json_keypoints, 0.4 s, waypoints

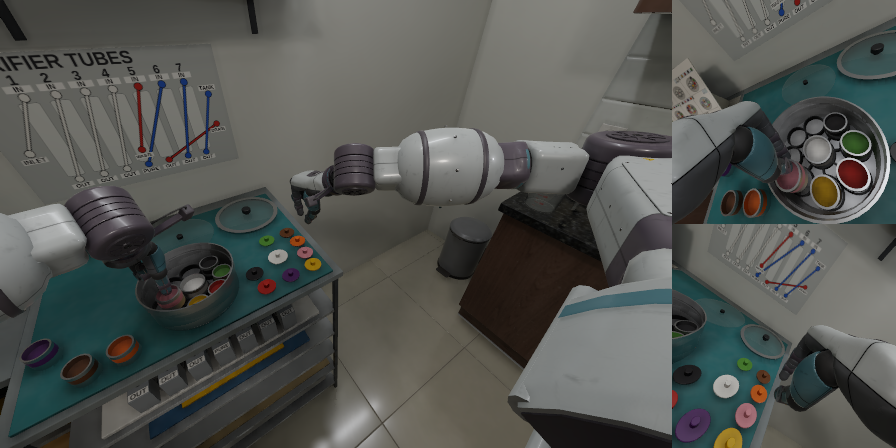R 693 -359 1000, 24 0 -97, 97 -2 24, 3, tips 21 41 153, 24 75 155, 8 54 93. L 728 5 954, -10 -3 -99, -97 -24 10, 0, tips 21 -47 153, 25 -64 155, 9 -56 79. Base. Camera 197 -55 1420, 60 -50 -62, -64 -77 0
{"right": {"points": [664.5, -358.9, 1116.4, 682.1, -358.8, 997.1, 704.7, -359.3, 1002.7], "thumb": [21.2, 40.9, 153.4], "index": [24.1, 75.1, 155.5], "middle": [8.4, 54.1, 92.8]}, "left": {"points": [740.4, 8.3, 1073.0, 718.7, 2.5, 954.7, 738.0, 7.3, 952.6], "thumb": [21.2, -46.7, 153.4], "index": [25.0, -64.2, 155.0], "middle": [8.9, -56.3, 78.9]}, "base": [0.0, 0.0, 0.000]}

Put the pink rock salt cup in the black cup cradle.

{"right": {"points": [664.3, -358.9, 1116.5, 682.0, -358.8, 997.2, 704.4, -359.3, 1002.8], "thumb": [21.5, 41.1, 153.4], "index": [24.1, 75.9, 155.5], "middle": [8.4, 53.8, 92.2]}, "left": {"points": [741.4, 13.0, 1044.4, 718.2, 7.1, 926.4, 737.5, 11.9, 924.1], "thumb": [22.3, -58.6, 149.5], "index": [26.7, -53.4, 151.6], "middle": [8.9, -56.4, 78.9]}, "base": [0.0, 0.1, 0.000]}
